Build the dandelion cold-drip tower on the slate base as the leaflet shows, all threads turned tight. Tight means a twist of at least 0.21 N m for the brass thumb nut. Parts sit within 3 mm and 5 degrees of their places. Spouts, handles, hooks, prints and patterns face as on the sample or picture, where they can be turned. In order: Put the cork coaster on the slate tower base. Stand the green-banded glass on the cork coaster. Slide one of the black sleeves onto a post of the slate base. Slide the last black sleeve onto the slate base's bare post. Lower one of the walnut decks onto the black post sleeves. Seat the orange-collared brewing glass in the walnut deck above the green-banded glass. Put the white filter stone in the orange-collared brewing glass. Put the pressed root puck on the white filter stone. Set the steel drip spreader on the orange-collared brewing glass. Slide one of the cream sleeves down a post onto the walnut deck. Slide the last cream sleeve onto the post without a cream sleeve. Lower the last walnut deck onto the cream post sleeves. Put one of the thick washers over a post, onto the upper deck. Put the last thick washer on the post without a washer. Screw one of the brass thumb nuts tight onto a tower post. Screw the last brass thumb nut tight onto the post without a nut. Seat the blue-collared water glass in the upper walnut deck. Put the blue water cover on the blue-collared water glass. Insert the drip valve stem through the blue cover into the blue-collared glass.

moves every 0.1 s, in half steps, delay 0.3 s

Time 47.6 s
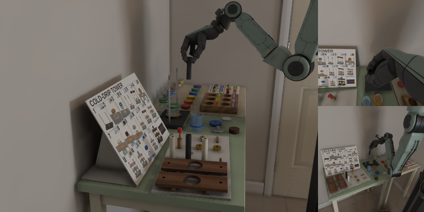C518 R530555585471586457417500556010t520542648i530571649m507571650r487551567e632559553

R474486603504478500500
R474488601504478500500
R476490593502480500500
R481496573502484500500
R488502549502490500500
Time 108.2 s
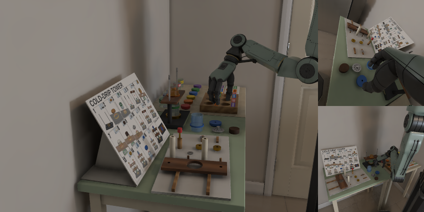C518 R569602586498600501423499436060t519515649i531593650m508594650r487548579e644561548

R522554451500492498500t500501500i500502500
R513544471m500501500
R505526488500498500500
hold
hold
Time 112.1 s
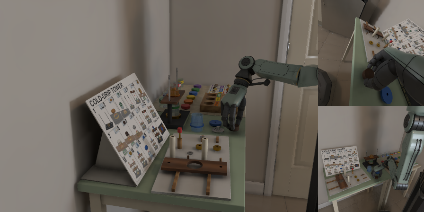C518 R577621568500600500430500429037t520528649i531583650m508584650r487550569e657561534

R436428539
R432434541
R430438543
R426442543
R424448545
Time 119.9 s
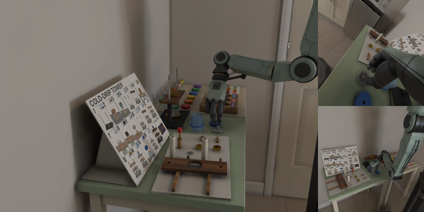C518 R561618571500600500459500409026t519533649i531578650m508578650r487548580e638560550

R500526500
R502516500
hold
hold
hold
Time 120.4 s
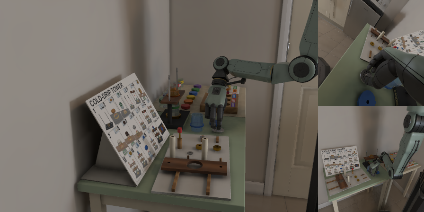C518 R561625571500600499459499409026t519533649i531578650m508578650r487548580e637560550

Rt500504500i500497500m500496500
Rt500506500i500496500m500495500
Ri500496500m500494500
Rt500505500i500496500m500494500
Rt500504500i500496500m500494500
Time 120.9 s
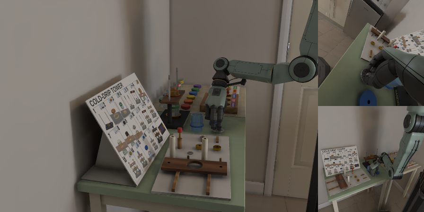C518 R561625571500600500459500409022t519535649i531577650m508576650r487548580e637560550

Rt500505500i500496500m500494500
Rt500505500i500495500m500494500
Rt500502500i500495500m500497500
Rt500499500i500495500m500500499
Rt500505498i500499499m500497498r500500499
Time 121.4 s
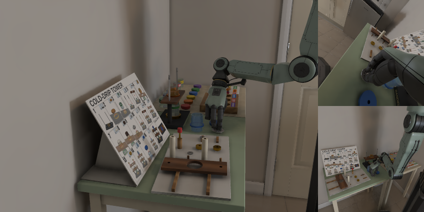C518 R561625571500600500459500409008t520542649i531571650m508568650r487548580e638560550

Rt501509497i499499499m500495498r500501497
Rm500496499r500500496
Ri499498499r500500496
Ri499497499r500500497
Rt500506499r500500497
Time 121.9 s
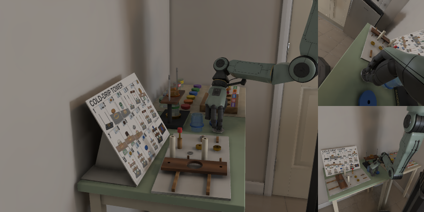C518 R561625571500600500459500409004t520544648i531569650m508565650r487549578e638560550

Rr500500497
Rr500501497
R498486500
R498464500500502500500t500506498r500501498
R488440509
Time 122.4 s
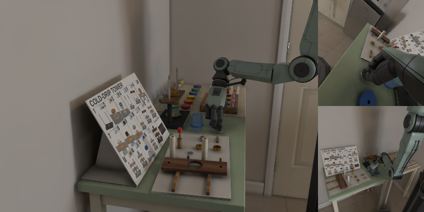C518 R561625571500600499459500409004t520544649i531569650m508565650r487548573e638560550

R477420519500504500500r500501498
R461412530500506500500t500507498i499496499
R450418538500506500500i499495498m500496498r500501498
R440426545500506500500t500509497
R434430549500508500500r500501499
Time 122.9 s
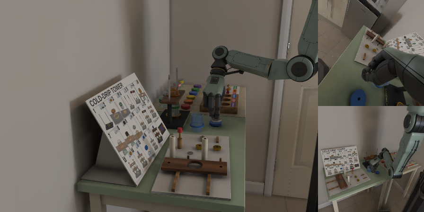C518 R558610574500600500457500410004t520544649i531569650m508565650r487550570e636560552

R432436551500508500500
R430444553500506500500
R426448555500506500500
R424454557500508500500
R423464559500508500500
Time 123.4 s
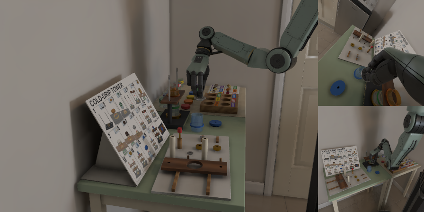C518 R540591587500600500451500413003t520545648i531569650m508565650r487551568e620554564

R421474560502508502500
R432492551502506502500
R455514534502504502500
R477522517
R492512504502502502500
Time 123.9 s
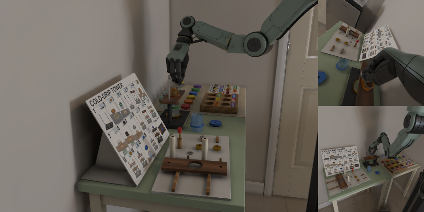C518 R519581603500600500445500416003t520545648i531569650m508565650r487551568e600540579

R500502500
hold
hold
R500504502500500504500
R500508502498500506500
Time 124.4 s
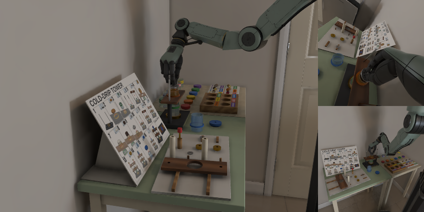C518 R515584607500600500443500417003t520545648i531569650m508565650r487551568e595535583

R502512502
R502516500
R502514500
R500512500
hold
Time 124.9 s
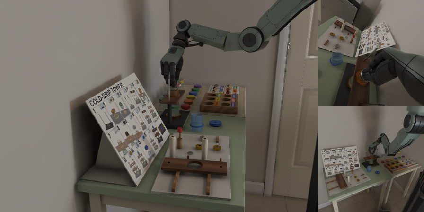C518 R515586607497600500444498417003t520545648i531569650m508565650r487551568e597535583

hold
hold
Rt500506498i500496499m500498499
Rt500502500i500499500m500499500
Rt500499500i500501500m500501500
hold
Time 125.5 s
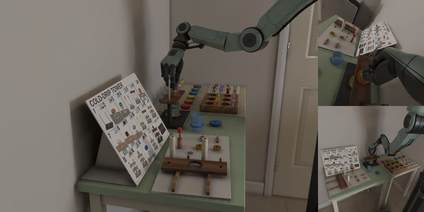C518 R515588607497600500443498418003t520545648i531569650m508565650r487551568e597536583

Rt500499500i499501500m500501500
Ri500501500m500501500
Rt500497500i500503500m500504500
Rt500493500i500507500m500510500r500499503
Rt500490500i500510500m500514500r500498507
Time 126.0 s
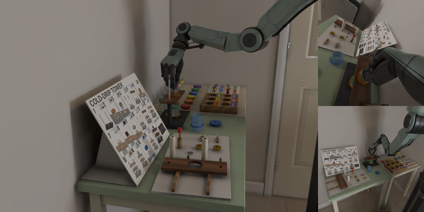C518 R515588607497600500443498418006t520543649i531571650m508566650r487551568e597536583

Rt500490500i500510500m500512500r500497508
Rt500494500i500505500r500498507
Ri500501500m500502500r500499505
hold
hold
